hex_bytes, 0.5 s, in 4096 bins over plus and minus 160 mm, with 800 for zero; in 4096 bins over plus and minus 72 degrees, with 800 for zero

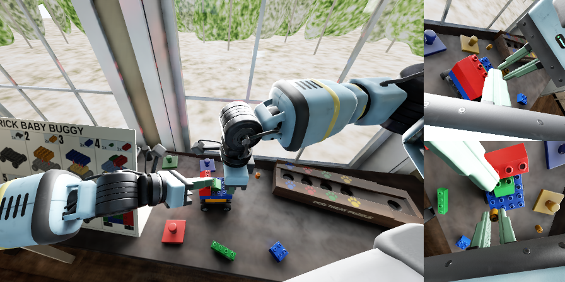R 51 382 234, 0 100 0, 0 0 100, 14. L -13 365 237, 82 42 40, 57 -46 -68, 0. Base. Camera 1290, 0 67 74, 100 0 0

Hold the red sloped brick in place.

7F27FF86F8008007F2FF1800800800800800800FF1800800800
